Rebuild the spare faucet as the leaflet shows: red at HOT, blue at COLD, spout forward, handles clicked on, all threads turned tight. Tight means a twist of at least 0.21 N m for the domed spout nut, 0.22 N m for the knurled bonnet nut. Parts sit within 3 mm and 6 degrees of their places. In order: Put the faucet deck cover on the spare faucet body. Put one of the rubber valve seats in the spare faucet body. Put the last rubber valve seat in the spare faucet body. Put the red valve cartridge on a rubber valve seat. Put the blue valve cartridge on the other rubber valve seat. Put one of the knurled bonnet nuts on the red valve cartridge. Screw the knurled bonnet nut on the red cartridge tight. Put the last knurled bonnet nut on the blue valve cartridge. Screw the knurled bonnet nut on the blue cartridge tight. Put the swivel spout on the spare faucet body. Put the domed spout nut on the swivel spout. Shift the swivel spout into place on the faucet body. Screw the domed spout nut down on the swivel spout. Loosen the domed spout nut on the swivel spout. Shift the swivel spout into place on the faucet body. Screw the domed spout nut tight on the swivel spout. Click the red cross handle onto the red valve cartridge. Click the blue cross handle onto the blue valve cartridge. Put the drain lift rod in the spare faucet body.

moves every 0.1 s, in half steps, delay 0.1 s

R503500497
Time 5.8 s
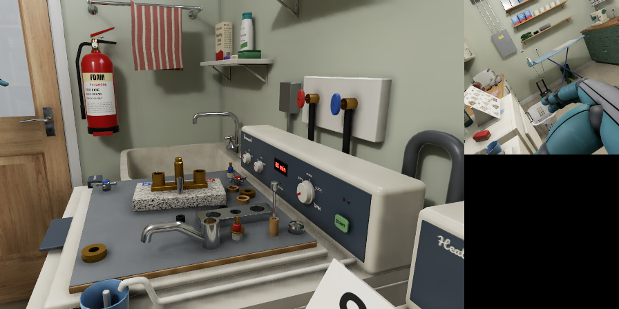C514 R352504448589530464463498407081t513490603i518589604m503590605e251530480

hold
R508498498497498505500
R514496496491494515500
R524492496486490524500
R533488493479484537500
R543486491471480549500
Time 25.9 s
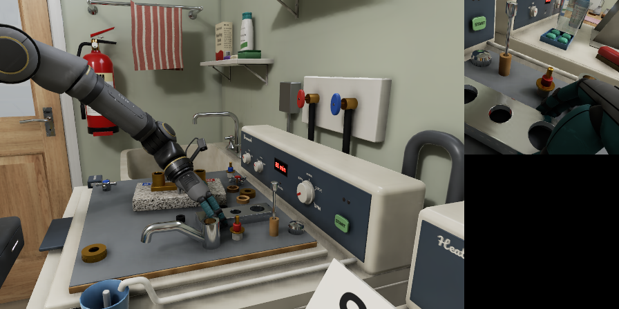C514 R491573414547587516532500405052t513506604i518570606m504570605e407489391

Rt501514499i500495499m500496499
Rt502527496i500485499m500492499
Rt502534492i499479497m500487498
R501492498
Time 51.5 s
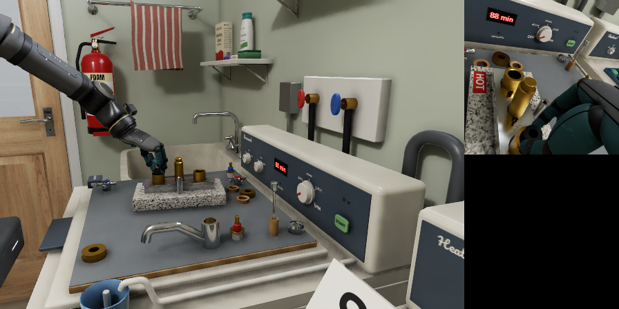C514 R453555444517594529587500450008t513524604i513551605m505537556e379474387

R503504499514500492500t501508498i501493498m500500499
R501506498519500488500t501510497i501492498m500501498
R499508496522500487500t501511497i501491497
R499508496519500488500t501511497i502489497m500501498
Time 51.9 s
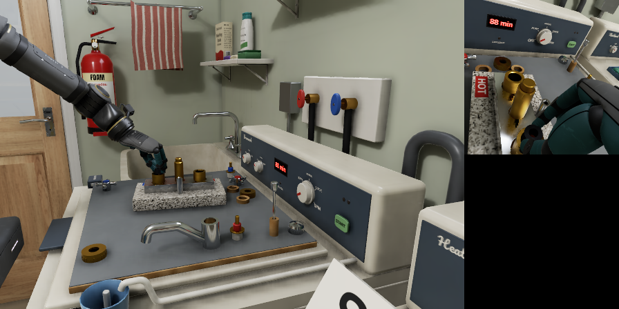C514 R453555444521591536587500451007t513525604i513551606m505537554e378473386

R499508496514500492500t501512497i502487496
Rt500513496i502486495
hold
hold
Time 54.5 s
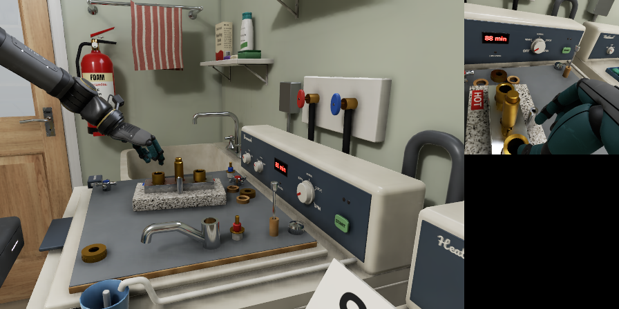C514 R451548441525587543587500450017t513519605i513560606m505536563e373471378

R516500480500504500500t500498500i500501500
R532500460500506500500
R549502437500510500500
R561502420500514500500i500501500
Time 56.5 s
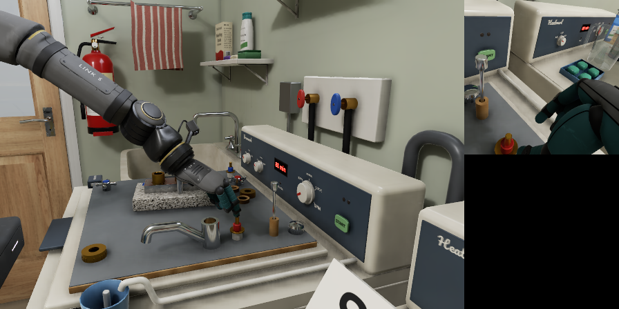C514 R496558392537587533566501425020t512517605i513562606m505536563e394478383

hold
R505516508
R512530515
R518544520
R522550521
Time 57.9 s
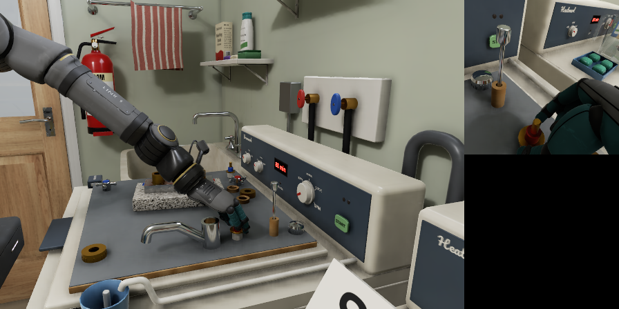C514 R501569397537587533566500425020t512517605i513562606m505536563e401484391

Ri500494500
Rt500505500i501493500
Rt500504500i501493500
Rt500505500i500499500
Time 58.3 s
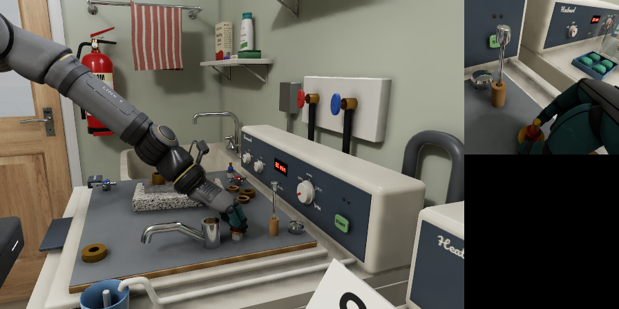C514 R501569397537587533566500425011t513523605i513555606m505536563e401484391

Rt500505500
Rt500502499i500496499
Rt500506498i501490498m500500499
Rt501511496i502485495m500500497
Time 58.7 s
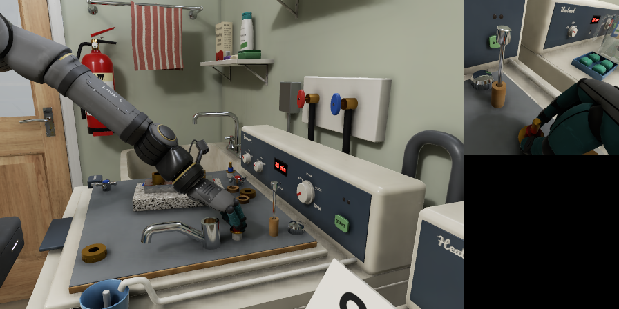C514 R501569397537587533566500425006t513526605i513553606m505536563e401484391

Rt501514495i503484494
Rm500500497
R499492502m500500497
R499478504t501510497i501488496
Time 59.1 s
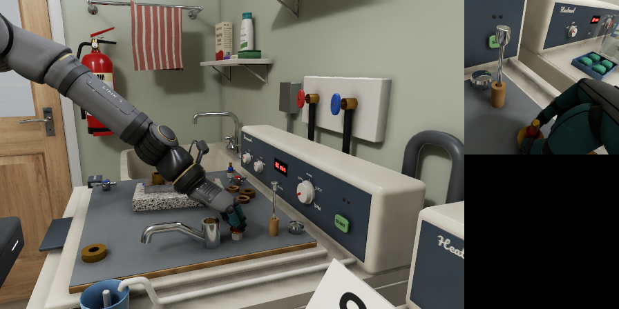C514 R501569397537587533566500425007t513525604i514551606m505536560e401484391

R495462513500498500500t501507499i500492498m500500497
R487452529
R476446553m500500498
R467442578500496500500t500507498m500501498e465478491
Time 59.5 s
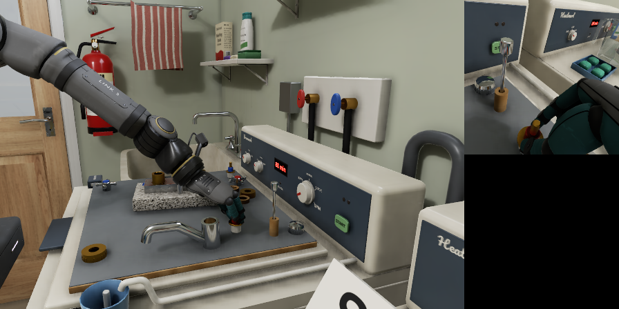C514 R500565399537587533566500425007t513525605i514551606m505537556e399482389

R458440597e463480495
R454440609500496500500
R448442617500496500500
R446446623500496500500
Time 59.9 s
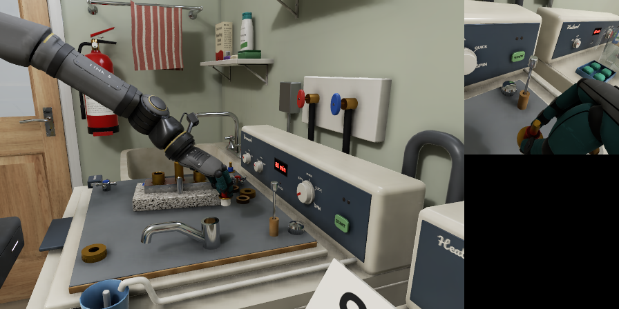C514 R494555412537587534567500426007t513525605i514551606m505538555e393479388

R446452625500494500500
R446456623
R448466617
R453476604502496501500
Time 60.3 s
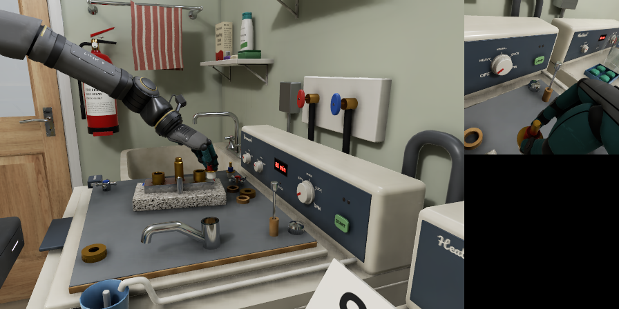C514 R485547432536587535569500428007t512525605i514551606m505538555e389478391

R463494584
R474514559
R485522535500498500500
hold
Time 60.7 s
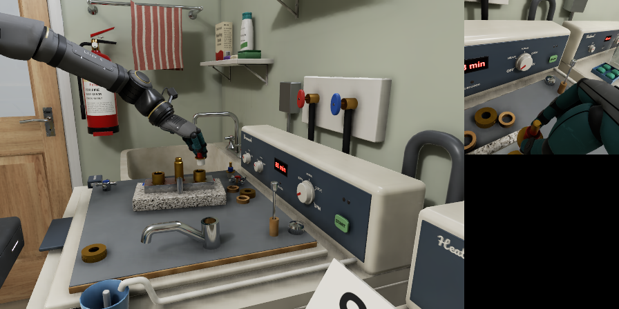C514 R478545446535587536570501429007t512525605i514551606m505538555e388480395

R498508506
hold
hold
R501500498
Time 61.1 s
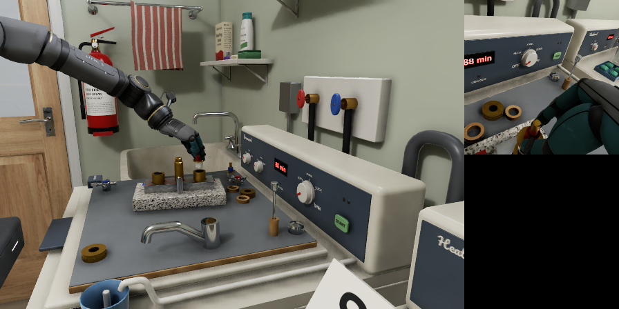C514 R477548449535587536571500429007t512525605i514551606m505538555e389481397

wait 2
R501500498497500503500
R503504497495500507500
R503508497495500507500
R503512497
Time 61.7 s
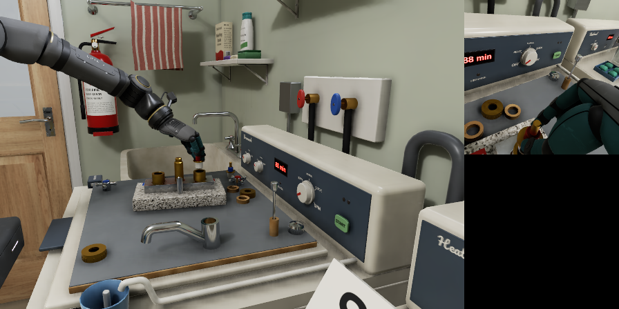C514 R477548449534588534571501429007t512525605i514551606m505538555e389481397

R501512498
R501512498
R501512498
R501512498
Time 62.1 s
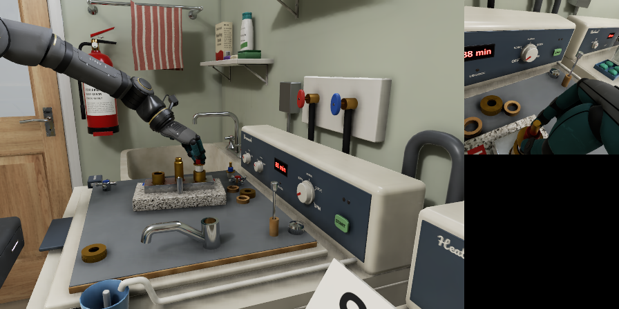C514 R478550449532589533571501429007t512525605i514551606m505538555e390482398

hold
hold
hold
hold
R501506498
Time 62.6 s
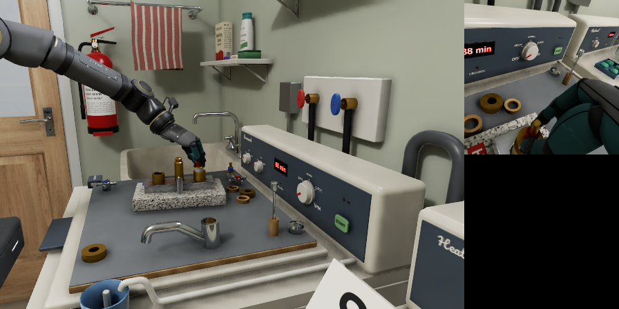C514 R477552449532589533571501429007t512525605i514551606m505538555e390482398

R501512498
R501516498
R501516498
R501512498
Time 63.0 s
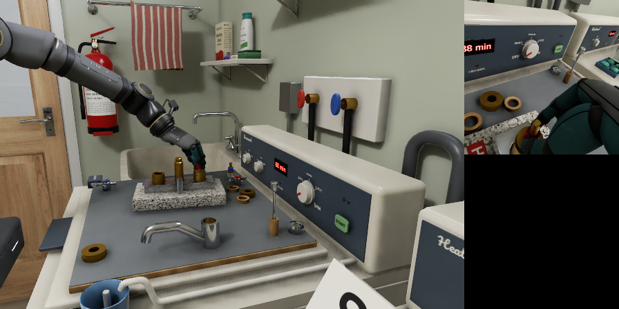C514 R477553448532589533571501429007t512525605i514551606m505538555e390482399

R501508498
hold
R501504498
Rt501508498i501492497
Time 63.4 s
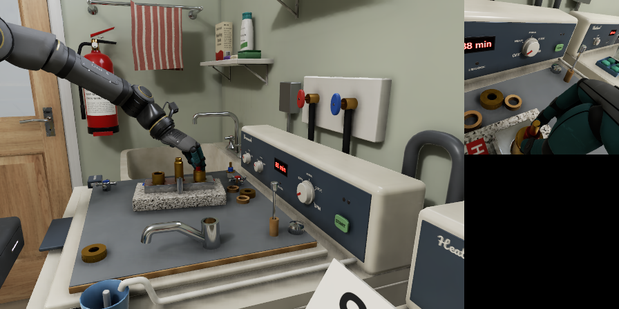C514 R477555448533588533571501429007t512525605i514551606m505538555e391483399

Rt501509498i501490497
Rt501511497i501489496m500500499
Rt501512497i501488496
Rt501512496i502487495m500500499
R500500500t501508497i501493497m500500501
R500498500t500499499i500503499m500498504
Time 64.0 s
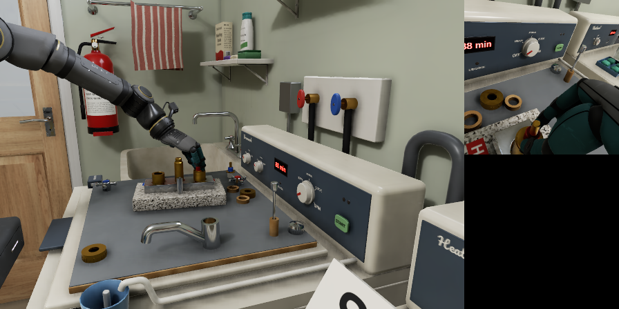C514 R477555448533588533571501429007t513525605i513551606m505538554e391483399

R502496501t500493500i499510500m500500505
Rt500492500i499511500m500500504
R501494498m500500502
R501494496i500503500m500500502
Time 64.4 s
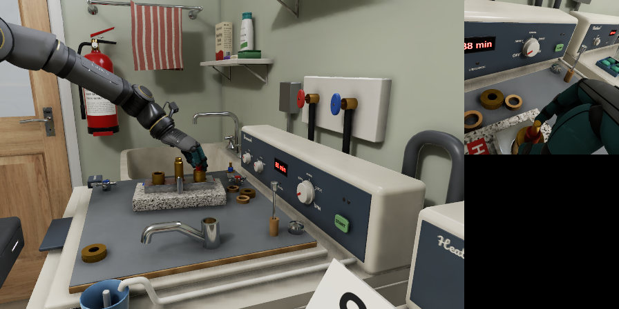C514 R477554449532589533571501429018t513519604i513560605m505537559e391483399

R498484495m500500504
R493470491
R491452490500498500500m500500502
R492442497501492498500
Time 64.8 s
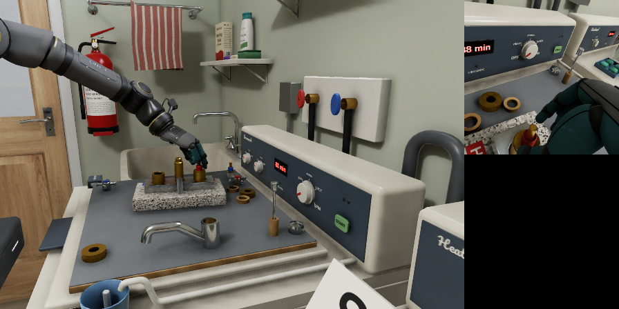C514 R477552448532588533571501429020t513517604i513562605m505537562e390482398

R512454530503482497500
R534474566504472495500
R554502596507464494500
R565518613509458493500
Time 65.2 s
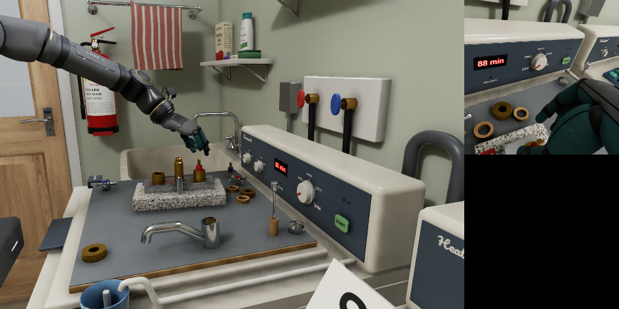C514 R479545454530588538577501437020t513517604i513562605m505537562e389481397

R567532618511456493500
R568540617511456493500
R561546606511458493500
R554548592511462493500
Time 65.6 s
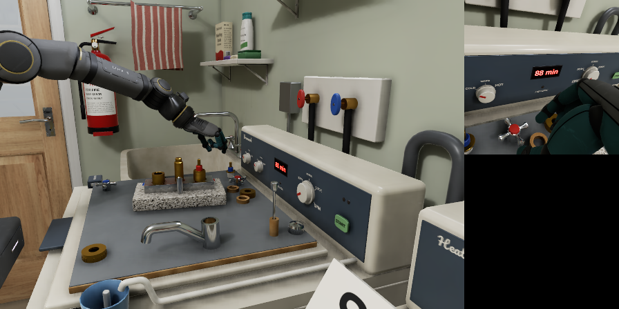C514 R489550473523585548590501456020t513517604i513562605m505537562e399491404

R539550574510472495500
R528548553508482496500
R516534531
R509520516503496499500
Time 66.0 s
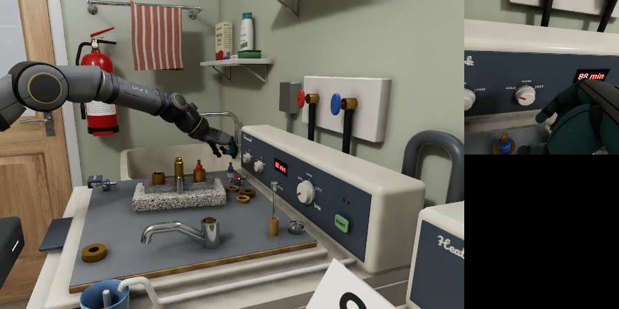C514 R494557485517582554595500470020t513517604i513562605m505537562e407503409

hold
hold
hold
hold
R504514506
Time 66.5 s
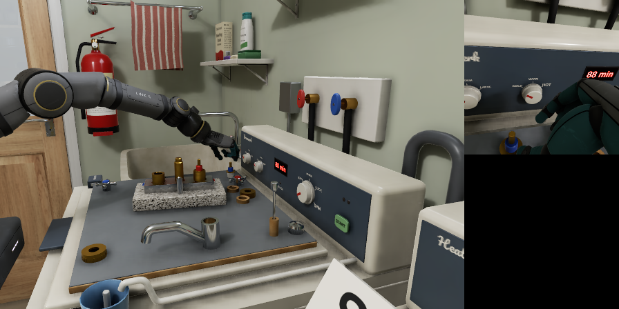C514 R495559486517582555596500471020t513517604i513562605m505537562e408506410

R506528513
R509542522
R510546525
R508542524
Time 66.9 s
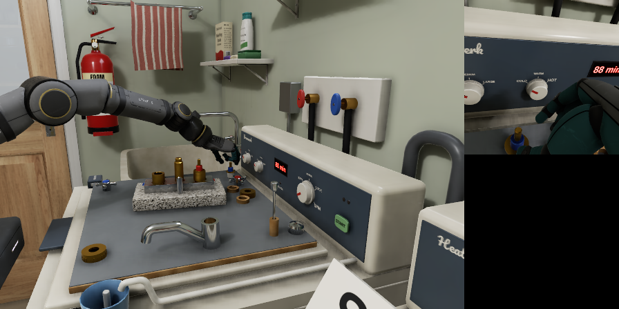C514 R496564488517582555596500471020t513517604i513562605m505537562e409510412

R508532520
R504520512
hold
hold
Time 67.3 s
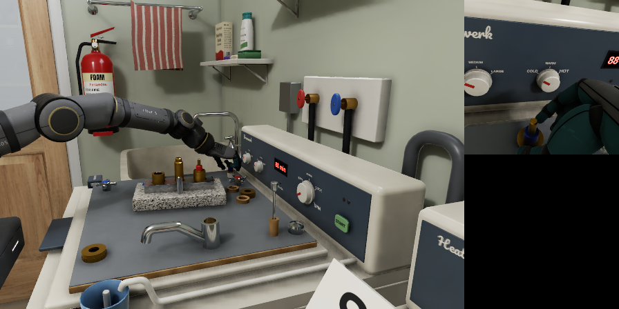C514 R497569492517582555596500471020t513517604i513562605m505537562e411519414

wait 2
Rt500502500i500497500
Rt500504500i500495500
Ri500495500
Rt500504501i500494500
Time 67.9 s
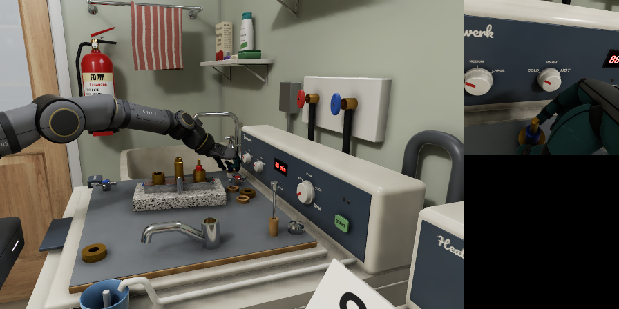C514 R497569492517582555596500471016t513519604i513559605m505537562e411519415

Ri500494500
Rt500504500i500494500
Rt499505500i500494500
Rt500506500i501494500
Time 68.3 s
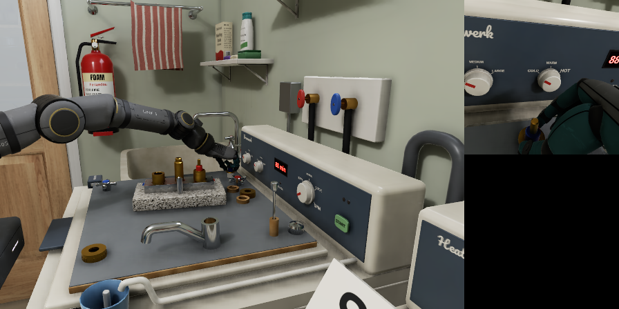C514 R497569492517582555596500471009t513523605i513552606m505537562e411519415

Rt500505500i500499500
Rt500503499i501494498
Rt500508497i501489496m500500498
Rt501512495i503484494m500500497
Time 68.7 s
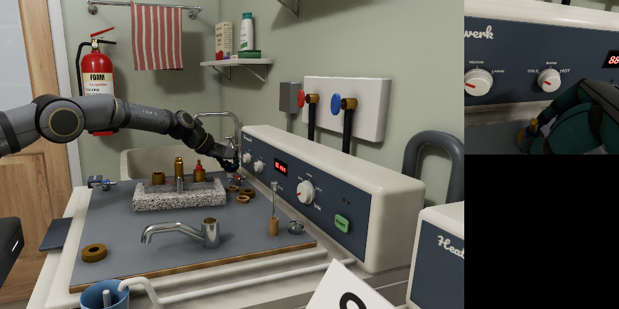C514 R497569492517582555596500471007t513525605i513552606m505537562e411519415

R501498498t501512496i502486495
R499484497t500508498i501490497m500500497
R496468494t500507498i500492497
R483452481m500500497
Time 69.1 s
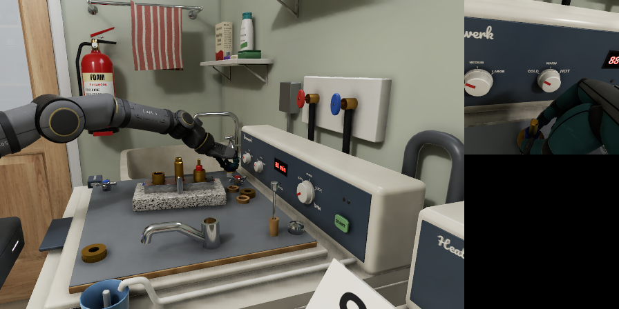C514 R497568492517582555596500471007t513524605i513551606m505537559e411519414

R468444465
R450434445500502500500i501492498m500500497
R434430429t501509498i502490497e445366448
R423428414t501510498i502489497m500500498
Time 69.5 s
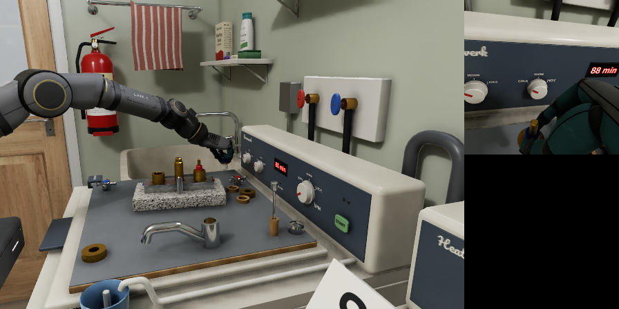C514 R492559487517582555596500471007t513524604i513551606m505537556e407507411

R415430405499502502500t501512497i502488496m500501498
R409434401t501513496i502487495
R406440397499504502500t501514496i502485495
R404446395t501515495i502485494m500500499
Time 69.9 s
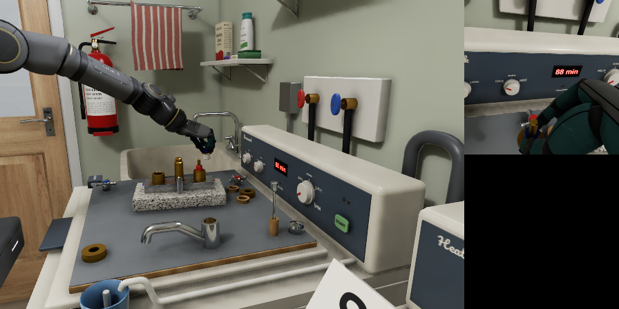C514 R479548472518581555595500470008t513524605i513551606m506538554e395486401

R402452396
R402462396499504502500
R405476399
R418502410
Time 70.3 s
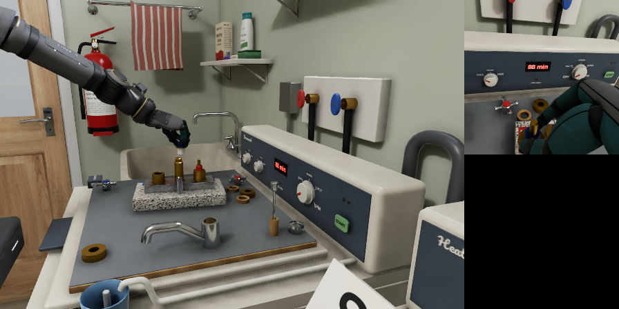C514 R464541456519581555595500468008t513524605i513551606m506538553e381474387

R433524427
R455542449
R472546471
R488536487497502501500
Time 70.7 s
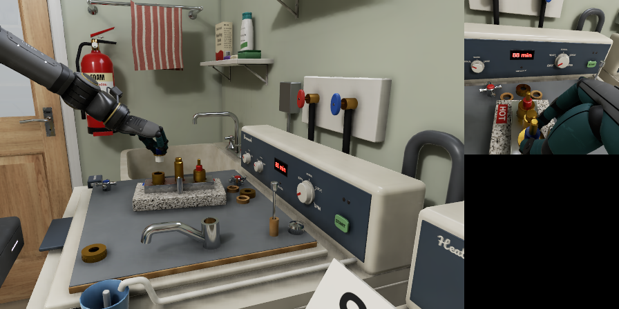C514 R453544445519581555594500467008t513524605i513551606m506538553e372471376

R496522494t501513496i503487495
Rt500509498i501491497
R501502498499500502500t500507499i501492498
Rt500507498m500500501
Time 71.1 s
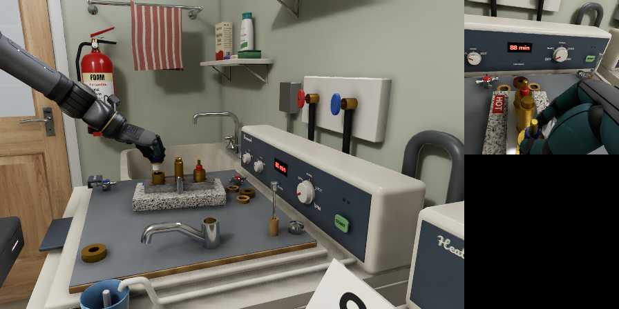C514 R452548444519582554594500466008t513524605i513551606m506538553e372471376

hold
Rm500500502
hold
R503500499
R504502499503500497500
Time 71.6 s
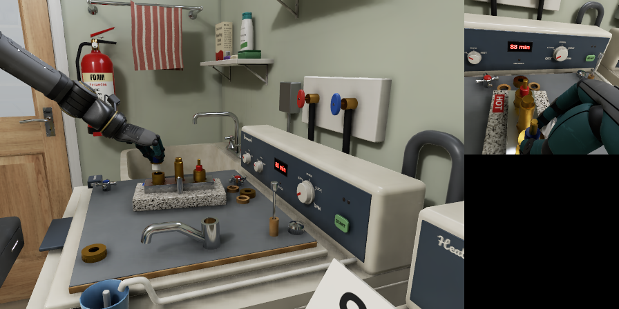C514 R452548444519582554594500467008t513524604i513550606m506538554e372471376

R505506498507500494500
R505510498
R503512499
R503514499
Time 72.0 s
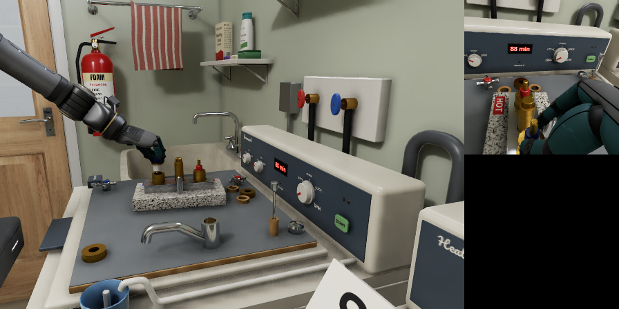C514 R453548444520581556594499467008t513524604i513550606m506538555e372471376

R503512499
R503512499
R501510498
R501508498
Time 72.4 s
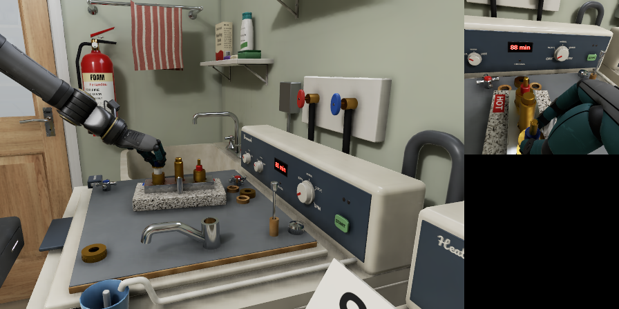C514 R453551444521580556594499467008t513524604i513550606m506538555e373471377

hold
hold
hold
hold
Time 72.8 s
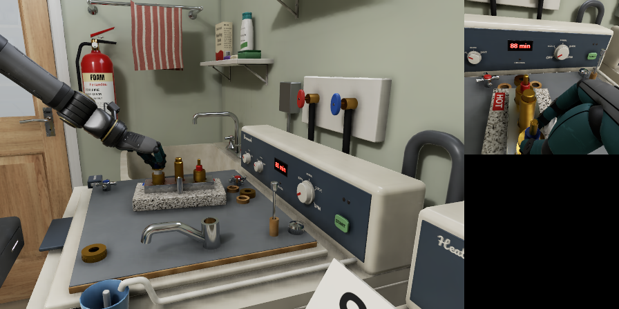C514 R453552444521580556594499467008t513524604i513550606m506538555e373471378

R503506499
R503512499
R501518498
R501516498
R500514500
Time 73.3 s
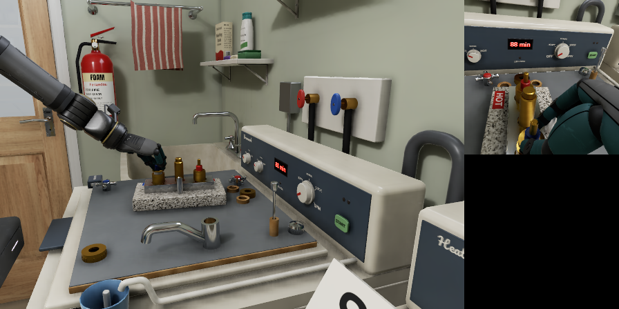C514 R453553444521580556594499467008t513524604i513550606m506538555e374471379

hold
hold
R501504498
Rt501509498i502491497
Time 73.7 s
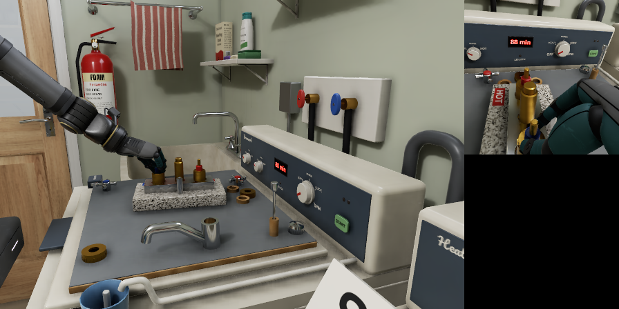C514 R453555444521580556594499467008t513524604i513550606m506538555e375471379

Rt501510497i502489496m500500499
Rt501512497i502488496
Rt500513496i501487495m500500498
Rm500500499
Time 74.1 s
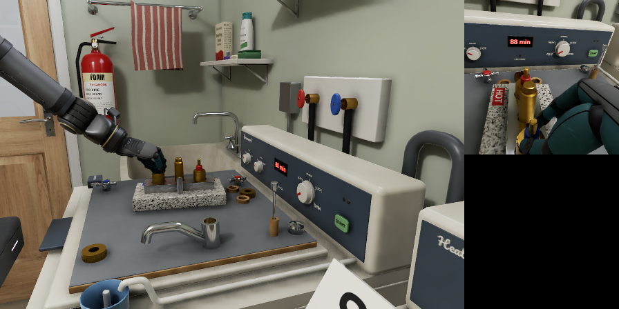C514 R453555444521580556594499467007t514524604i514550606m506538554e375471379

R502500501t500509498i501492497m500500501
R503498499t499500499i500503499m500499505
Rt500494500i500510500m500500506
R503496499t499492500i499511500m500499504
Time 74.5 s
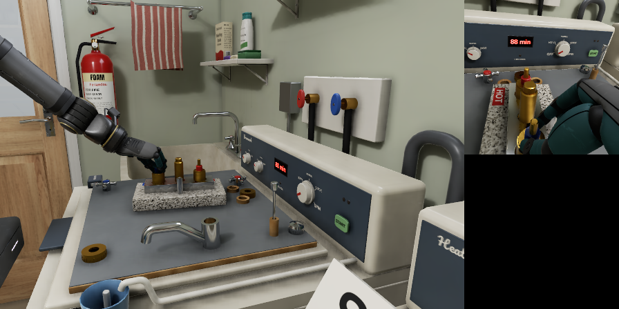C514 R453555444521580556594499467008t513524604i513552605m506537556e375471379

Rt500492500m500500502
R501494498t500496500i500504500m500500502
R498488493t500499500i500501500m500500503
R496478488
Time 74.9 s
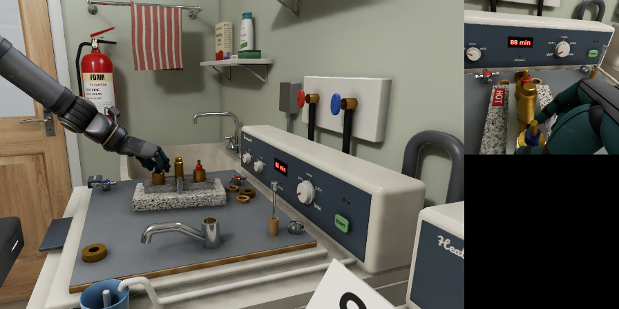C514 R453554444521580556594499467021t513516604i513562606m506537560e374471379

R493468478
R492464476
R494470481
hold
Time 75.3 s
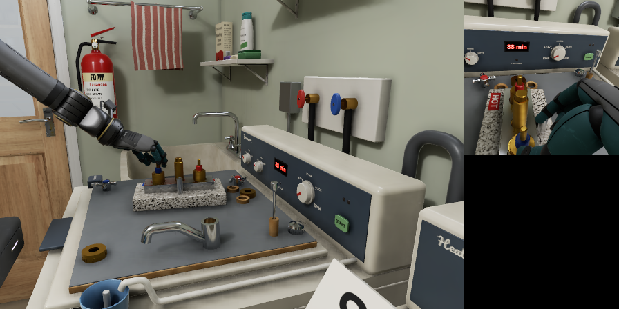C514 R452549441521580556594499467020t513517604i513562606m506537562e371471375

R500494494
hold
hold
hold
hold
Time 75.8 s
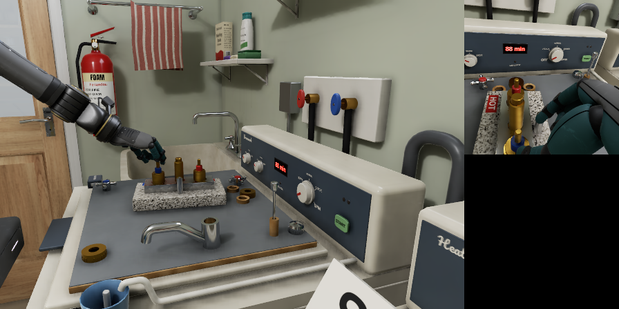C514 R452548440521580556594499467020t513517604i513562606m506537562e370470373

Rt500497501i501504501m499500504
Rt500489501i502513501m499504519
Rt500480500i503520500m498523537
Rt500477498i505521498m499541536
Rt500483498i505514498m500544523
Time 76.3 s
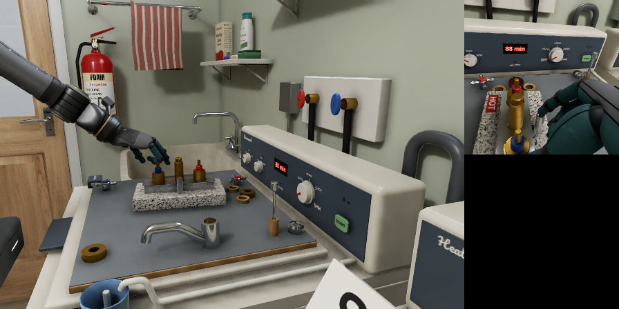C514 R451548440521580556594499467047t513503605i515578606m503547591e370470373

Rt500490498i504508498m502531507
Rm502518501
Rm501508500
hold
